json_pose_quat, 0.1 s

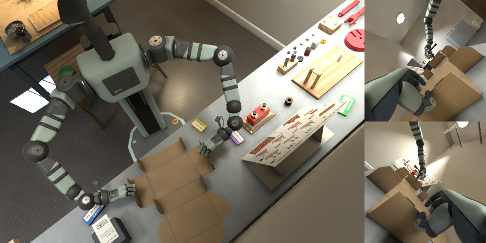R 524 -174 73, 9 52 -85, 12 84 53, 8, tips 15 27 87, 14 58 91, 5 37 63, -8 33 55. L 517 192 74, 10 -51 -85, -16 84 -52, 8, tips 15 -27 88, 14 -58 92, 5 -37 63, -9 -34 55. Base. Camera 903 73 1170, -47 8 -88, 43 89 -15
{"right": {"position": [0.524, -0.174, 0.073], "rotation": [0.027, 0.072, 0.959, 0.273], "gripper": 0.008, "thumb": [0.015, 0.027, 0.087], "index": [0.014, 0.058, 0.091], "middle": [0.005, 0.037, 0.063], "ring": [-0.008, 0.033, 0.055]}, "left": {"position": [0.517, 0.192, 0.074], "rotation": [0.026, -0.091, 0.958, -0.271], "gripper": 0.008, "thumb": [0.015, -0.027, 0.088], "index": [0.014, -0.058, 0.092], "middle": [0.005, -0.037, 0.063], "ring": [-0.009, -0.034, 0.055]}, "base": [0.000, 0.000, 0.000]}

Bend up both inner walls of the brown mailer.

{"right": {"position": [0.524, -0.173, 0.070], "rotation": [0.025, 0.073, 0.959, 0.273], "gripper": 0.015, "thumb": [0.014, 0.020, 0.091], "index": [0.014, 0.058, 0.092], "ring": [-0.008, 0.034, 0.055]}, "left": {"position": [0.517, 0.192, 0.071], "gripper": 0.015, "thumb": [0.013, -0.019, 0.092], "index": [0.014, -0.058, 0.091], "middle": [0.005, -0.036, 0.062], "ring": [-0.009, -0.034, 0.056]}}
